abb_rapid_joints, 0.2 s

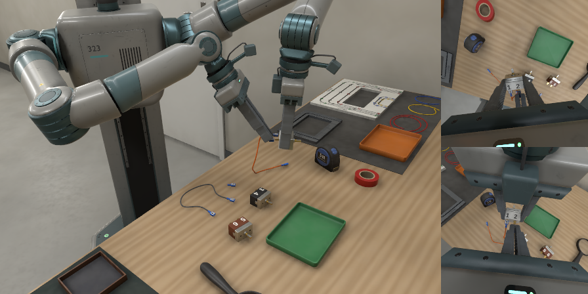R joints 84 -12 -74 93 -117 79 36, 503 339 174, 24 51 -82, 91 -41 0, 3. L joints -38 124 34 113 -64 71 105, 513 384 163, -3 -6 -100, 91 -41 0, 44. Torso joints 636. Camera 1242 54 608, -84 19 -51, 25 97 -4
T_ROB_R: MoveAbsJ [83.5,-12.3,-74.3,92.7,-116.7,79.4,36.3], vmax, fine, tool0;
T_ROB_R: g_MoveTo 3.5;
T_ROB_L: MoveAbsJ [-37.9,124.4,33.7,113.1,-64.5,70.6,104.7], vmax, fine, tool0;
T_ROB_L: g_MoveTo 44.2;
Set_torso [636.2];

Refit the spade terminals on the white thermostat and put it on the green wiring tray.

T_ROB_R: MoveAbsJ [83.4,-12.3,-74.4,92.5,-116.8,79.0,35.9], vmax, fine, tool0;
T_ROB_R: g_MoveTo 0.0;
T_ROB_L: MoveAbsJ [-37.9,124.5,33.7,113.3,-64.5,70.6,104.9], vmax, fine, tool0;
T_ROB_L: g_MoveTo 34.2;
